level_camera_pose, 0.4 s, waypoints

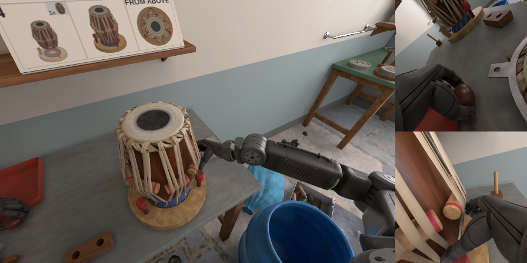R -19 442 338, -76 57 -31, -37 0 93, 81, tips 12 -11 103, 18 89 104, 3 90 105, -10 90 102, -24 88 85. L -558 545 183, 12 99 8, -82 14 -55, 43, tips 13 -12 105, 18 -66 105, 3 -69 105, -11 -63 102, -23 -62 92. Base. Head -14 43. Camera 1290, 0 68 73, 100 0 0
R495610335424557469463500593081t500500500i500500500m500500500r500500500l500500500 L361636296512599508418514445043t500500500i500500500m500500500r500500500l500500500 B500500500 E500500

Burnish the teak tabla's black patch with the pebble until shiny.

Rt501500500l500499501 L361634296512599508418514445028t501467491i499519496m501513497r500504499
